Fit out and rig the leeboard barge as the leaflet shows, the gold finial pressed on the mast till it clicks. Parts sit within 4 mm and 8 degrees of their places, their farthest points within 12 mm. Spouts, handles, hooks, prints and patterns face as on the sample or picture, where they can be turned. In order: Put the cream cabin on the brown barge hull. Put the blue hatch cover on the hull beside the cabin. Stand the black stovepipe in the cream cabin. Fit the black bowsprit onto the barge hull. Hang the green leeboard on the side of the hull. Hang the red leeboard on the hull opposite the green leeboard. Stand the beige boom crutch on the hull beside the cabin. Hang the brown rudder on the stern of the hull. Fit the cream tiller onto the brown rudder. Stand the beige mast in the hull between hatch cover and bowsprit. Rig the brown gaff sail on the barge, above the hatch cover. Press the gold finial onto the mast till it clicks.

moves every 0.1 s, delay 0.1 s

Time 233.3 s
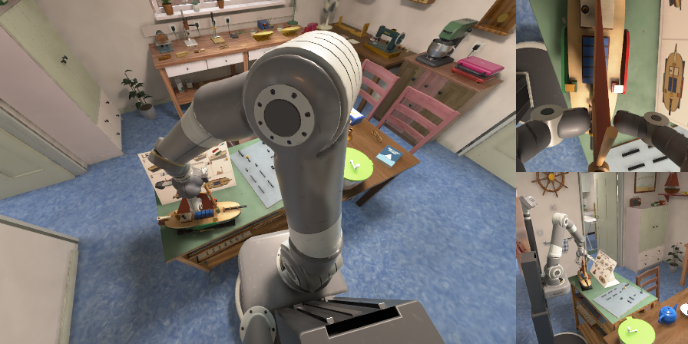C555 R446657331499600506483494598020t500477657i530624658m500521660r470624658e517526294

R500500500
Rr500504496
Rr500505496
R500494500
R500485500
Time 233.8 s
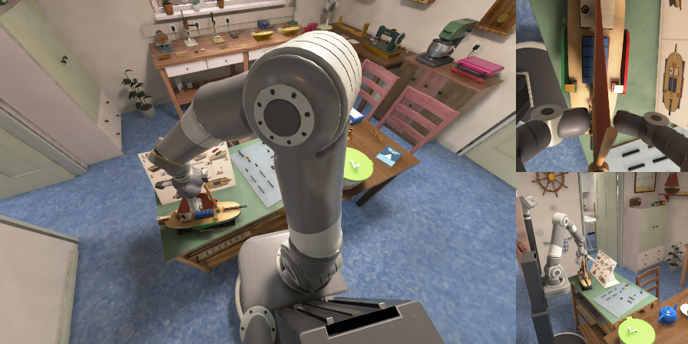C555 R446657331499600506483494598020t500477657i530625657m500521660r470622660e517526294

R500474500r500501499
R500464500
R500458500t500497500m500503500
R500456499
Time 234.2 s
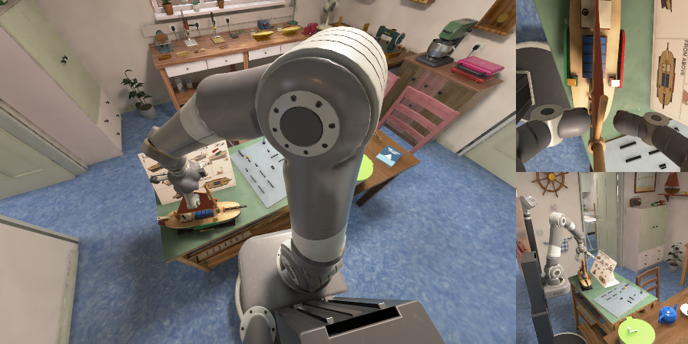C555 R446646331498600507483493598020t500477658i530624657m500521660r470625657e521524288

R509462508500503499500
R523473522499509499500
R534485534498514500500
R540494540499517500500
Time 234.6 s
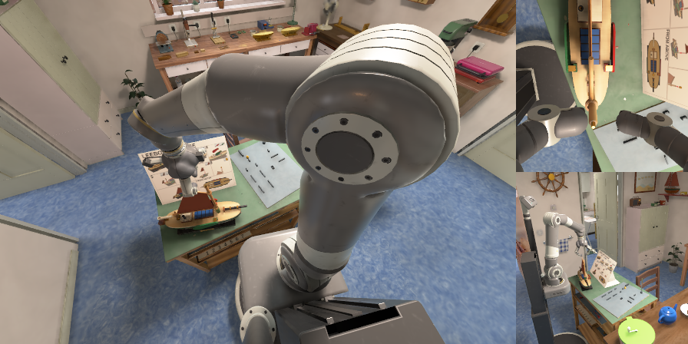C555 R450629335499600506489494599025t500475658i530624657m500523660r470625657e527522281

R539499542499517499500
R536500544499517499500
R532501548499517500500
R529501550499516500500
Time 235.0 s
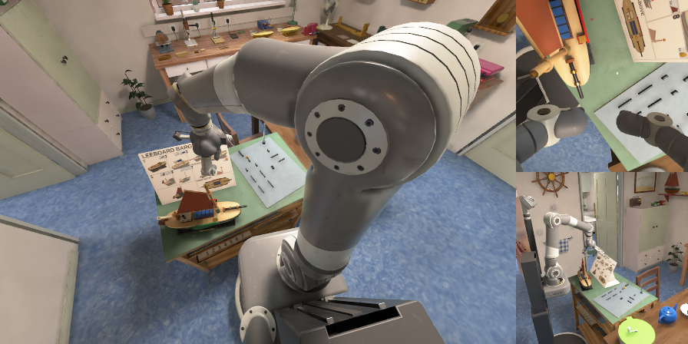C555 R467628354500600504515496599026t500475658i530624657m500523660r470625657e529522283

R526501551499515500500
R522503553500514500500
R519510552500513500500
R515520550500512500500
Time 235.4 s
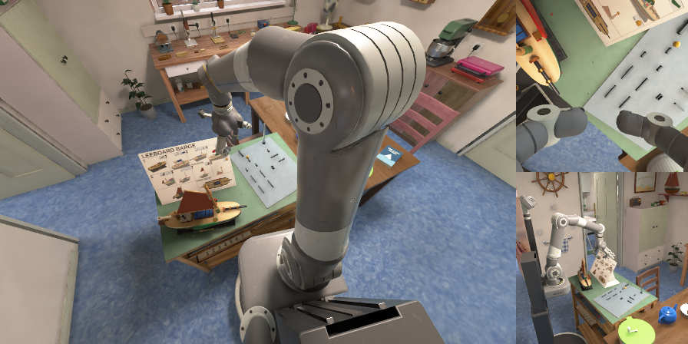C555 R479628377501600502538498592026t500475658i530624657m500523660r470625657e527525296

R512529546500511500500
R509537541500510500500
R507543537501508500500
R505547532501506501500
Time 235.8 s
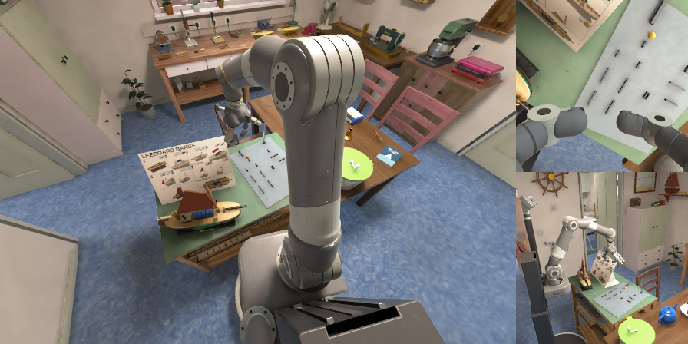C555 R485640397501600500554500584026t500475658i530624657m500523660r470625657e524533315

R503549528501506501500
R501551526501505500500
R500552525501504500500e495530534
R500552525501504501500
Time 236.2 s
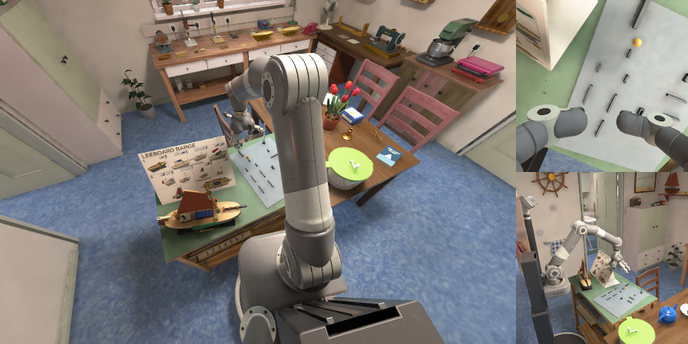C555 R487662410501600499562500579026t500475658i530624657m500523660r470625657e520544332

R501551525501505501500
R501552524501505501500
R500552524502504501500
R500550523502504500500
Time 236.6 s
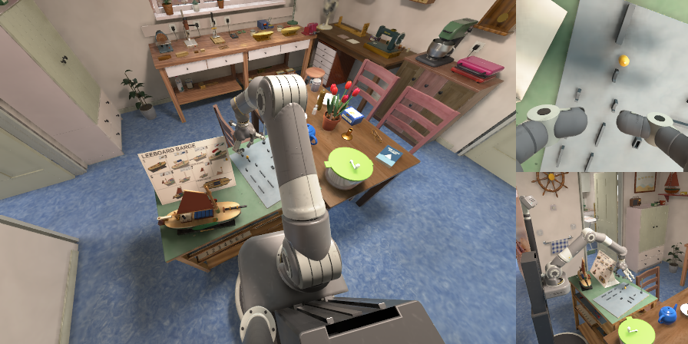C555 R488685422500600499567501574026t500475658i530624657m500523660r470625657e518561347

R499542520501504500500
R498530514501502501500
R499518508501501501500
hold
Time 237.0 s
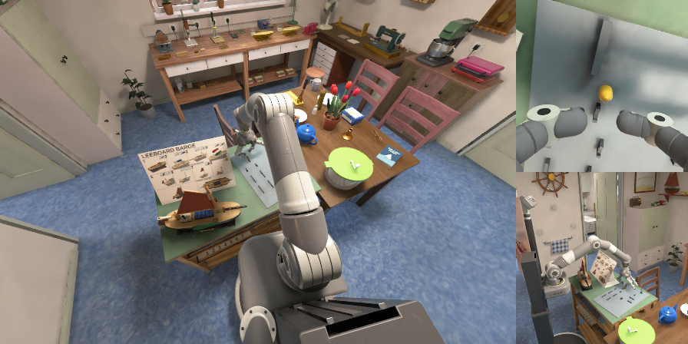C555 R488704430500600499571501570026t500475658i530624657m500523660r470625657e516577355

hold
hold
hold
hold
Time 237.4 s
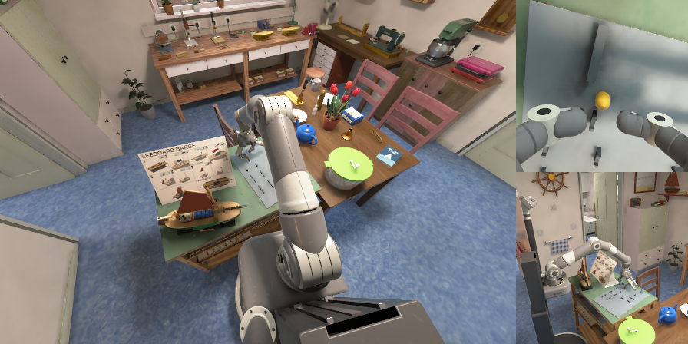C555 R488705431500600500572500570026t500475658i530624657m500523660r470625657e516578356

R500509501
R501518501
R501521501
R500518501501500500500
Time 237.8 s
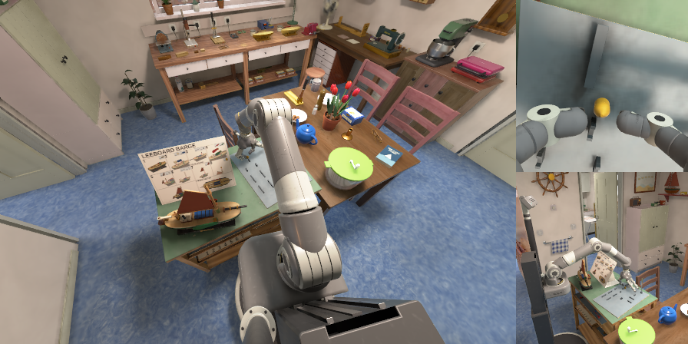C555 R488710431500600500571500570026t500475658i530624657m500523660r470625657e516581357

R500511499
hold
hold
Rt500505500m500496500
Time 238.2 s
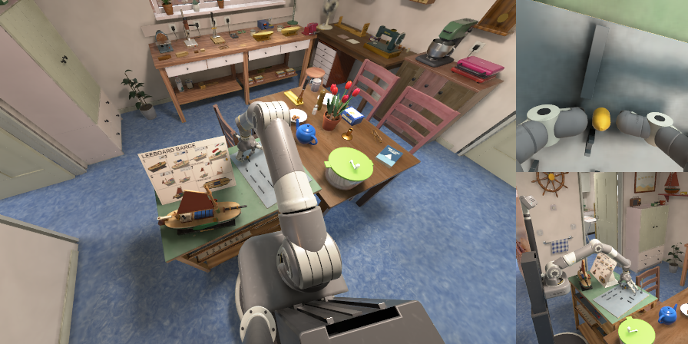C555 R488714432500600500572500570026t500475658i530624657m500523660r470625657e515584358

Rt500506500m500495500
hold
Rt500504500m500495500
Rt500503500m500495500
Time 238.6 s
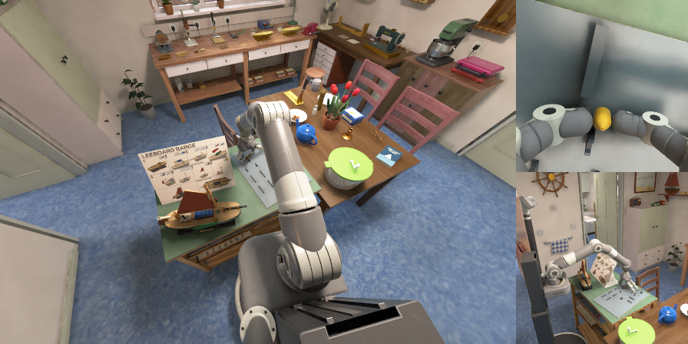C555 R488714431500600500572500570016t500480658i530624657m500519660r470625657e515584358

Rm500495500
Rt500500499m500497498r500498501
Rt500503497i500496504m500493495r500495505
Rt500505496i500492507m500490493r500493506
Ri500491508m500491495r500492506
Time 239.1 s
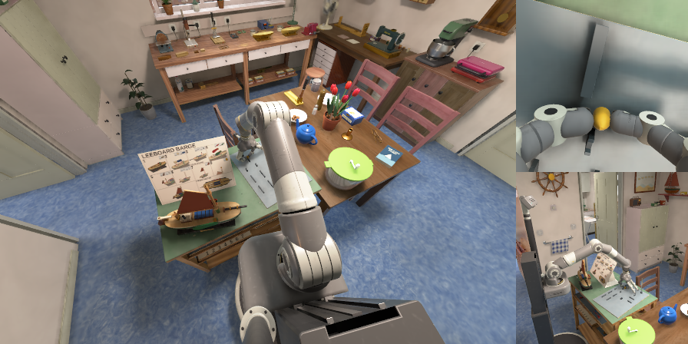C555 R488714431500600500572500570013t500480658i530624658m500516660r470623658e515584358

Rt500506497i500492506m500490496r500492506
Ri500491507r500492506
Rr500492505
R500499499i500492506r500492505
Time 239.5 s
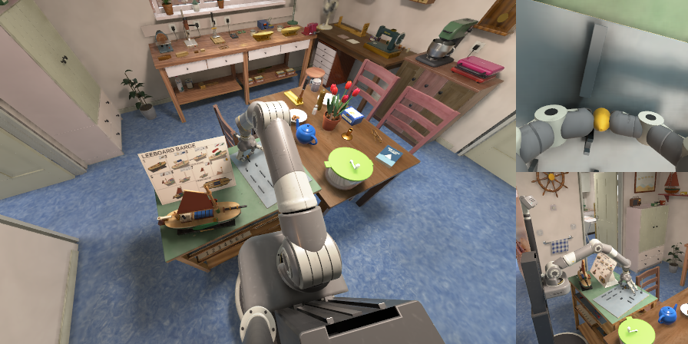C555 R488714432500600501572499570012t500481657i530616665m500516659r470616664e515584358

R500490499r500492505
R500479498t500506497r500492505
R500466493r500492505
R500457486r500492505e507465484
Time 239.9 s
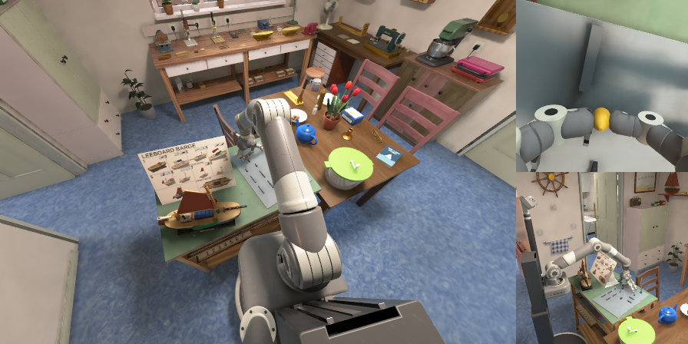C555 R488709431500600501571499570012t500481657i530609670m500515659r470607670e515580357

R499450479r500492504e507458478
R499448473499501500500r500493504e506456473
R499447471e506457470
R499447471
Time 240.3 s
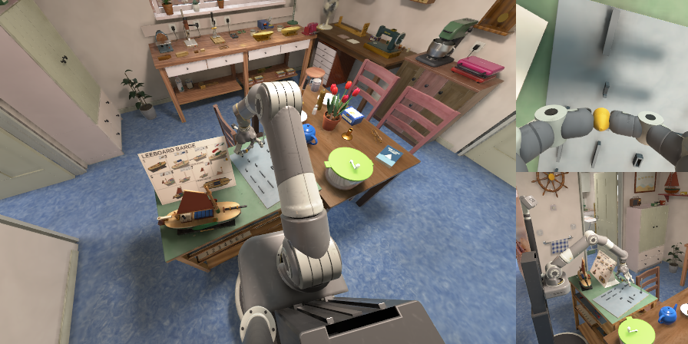C555 R488688422500600501572500569012t500481657i530608670m500515659r470598675e518562347

R499447472
R499447471
R499446471498501500500
R499447471
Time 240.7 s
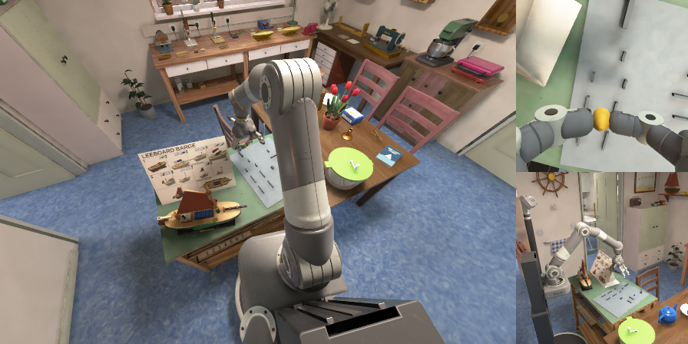C555 R488665410500600501572499569012t500481657i530608670m500515659r470596676e521544331

R498448471
R498448470
R497450467
R496454463498501499500
